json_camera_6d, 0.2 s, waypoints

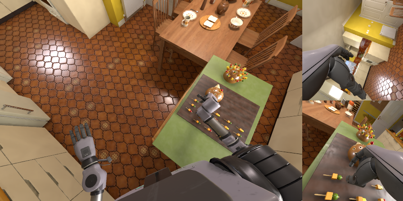R 413 -5 802, -6 22 97, 78 -60 18, 15, tips 15 26 124, 22 67 126, 5 44 74, -11 40 66, -27 37 59. L -355 186 549, -63 -27 73, -1 94 34, 96, tips 15 12 123, 26 -105 124, 5 -106 125, -16 -106 122, -40 -102 103. Base. Camera 840, 0 -31 -95
{"right": {"position": [0.413, -0.005, 0.802], "rotation": [-0.623, -0.770, 0.138, 0.780, -0.599, 0.181], "gripper": 0.015, "thumb": [0.015, 0.026, 0.124], "index": [0.022, 0.067, 0.126], "middle": [0.005, 0.044, 0.074], "ring": [-0.011, 0.040, 0.066], "little": [-0.027, 0.037, 0.059]}, "left": {"position": [-0.355, 0.186, 0.549], "rotation": [0.777, -0.209, 0.594, -0.009, 0.940, 0.342], "gripper": 0.096, "thumb": [0.015, 0.012, 0.123], "index": [0.026, -0.105, 0.124], "middle": [0.005, -0.106, 0.125], "ring": [-0.016, -0.106, 0.122], "little": [-0.040, -0.102, 0.103]}, "base": [0.000, 0.000, 0.000]}

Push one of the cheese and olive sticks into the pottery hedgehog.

{"right": {"position": [0.396, 0.010, 0.808], "rotation": [-0.587, -0.810, -0.013, 0.782, -0.571, 0.249], "gripper": 0.015, "thumb": [0.015, 0.026, 0.125], "index": [0.022, 0.067, 0.126], "middle": [0.005, 0.044, 0.074], "ring": [-0.011, 0.040, 0.066], "little": [-0.028, 0.037, 0.059]}, "left": {"position": [-0.355, 0.186, 0.549], "rotation": [0.776, -0.209, 0.595, -0.009, 0.940, 0.342], "gripper": 0.096, "thumb": [0.015, 0.012, 0.123], "index": [0.026, -0.105, 0.124], "middle": [0.005, -0.106, 0.125], "ring": [-0.016, -0.106, 0.122], "little": [-0.040, -0.102, 0.103]}, "base": [0.000, 0.000, 0.000]}
